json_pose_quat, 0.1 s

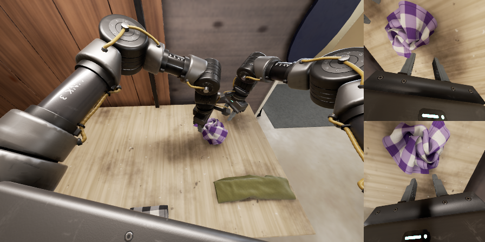R 643 -127 911, -4 14 -99, 79 61 6, 40. L 535 -9 932, 11 -5 -99, -94 33 -12, 44. Base. Camera 126 14 1447, 63 12 -77, 18 -98 0
{"right": {"position": [0.643, -0.127, 0.911], "rotation": [0.050, -0.436, -0.897, -0.056], "gripper": 0.040}, "left": {"position": [0.535, -0.009, 0.932], "rotation": [0.028, -0.577, 0.815, -0.051], "gripper": 0.044}, "base": [0.000, 0.000, 0.000]}

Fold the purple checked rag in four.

{"right": {"position": [0.640, -0.130, 0.902], "rotation": [0.058, -0.483, -0.872, -0.050]}, "left": {"position": [0.513, -0.018, 0.930], "rotation": [0.053, -0.513, 0.856, -0.042]}, "base": [0.000, 0.000, 0.001]}
